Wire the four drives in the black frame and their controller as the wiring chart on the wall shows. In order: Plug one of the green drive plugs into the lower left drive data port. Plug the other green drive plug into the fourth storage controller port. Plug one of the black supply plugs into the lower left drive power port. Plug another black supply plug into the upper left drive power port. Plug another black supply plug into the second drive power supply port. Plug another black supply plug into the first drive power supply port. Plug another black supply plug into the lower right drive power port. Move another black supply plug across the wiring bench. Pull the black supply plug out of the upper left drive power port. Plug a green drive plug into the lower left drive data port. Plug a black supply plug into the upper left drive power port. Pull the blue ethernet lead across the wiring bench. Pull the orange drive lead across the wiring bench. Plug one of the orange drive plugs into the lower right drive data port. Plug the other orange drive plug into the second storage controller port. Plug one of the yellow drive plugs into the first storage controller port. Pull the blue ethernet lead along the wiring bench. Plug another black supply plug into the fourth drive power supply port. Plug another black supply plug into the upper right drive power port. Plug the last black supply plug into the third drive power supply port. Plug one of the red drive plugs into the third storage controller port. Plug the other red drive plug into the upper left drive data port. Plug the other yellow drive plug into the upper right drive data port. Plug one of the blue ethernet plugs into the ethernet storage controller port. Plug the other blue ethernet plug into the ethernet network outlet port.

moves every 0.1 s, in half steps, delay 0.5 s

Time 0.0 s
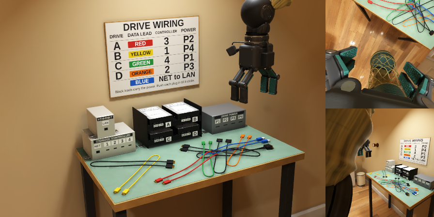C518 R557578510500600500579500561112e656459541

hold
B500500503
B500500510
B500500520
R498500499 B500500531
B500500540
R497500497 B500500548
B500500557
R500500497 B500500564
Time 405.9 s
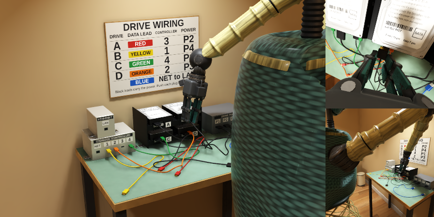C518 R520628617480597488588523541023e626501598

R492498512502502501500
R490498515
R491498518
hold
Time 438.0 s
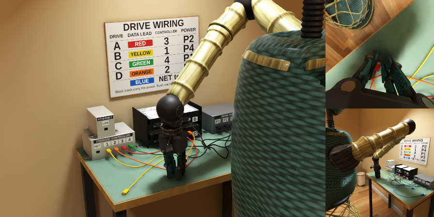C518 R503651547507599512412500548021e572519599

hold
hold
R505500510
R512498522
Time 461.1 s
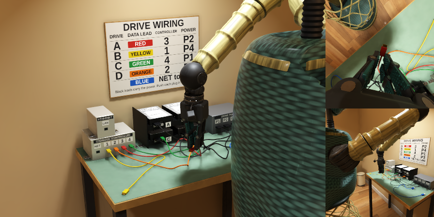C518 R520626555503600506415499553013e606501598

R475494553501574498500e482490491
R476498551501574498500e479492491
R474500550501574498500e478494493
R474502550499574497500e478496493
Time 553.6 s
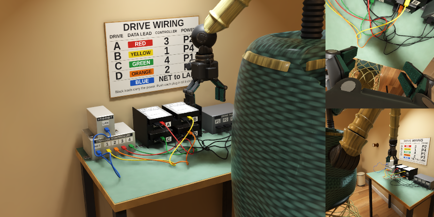C518 R532602580502600495591500542110e612460556

hold
hold
hold
hold
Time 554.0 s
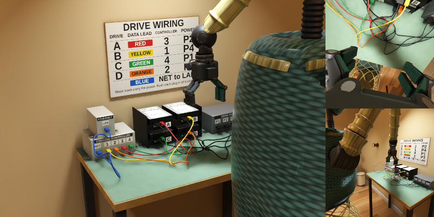C518 R532602580502600495591500542110e612460556

done
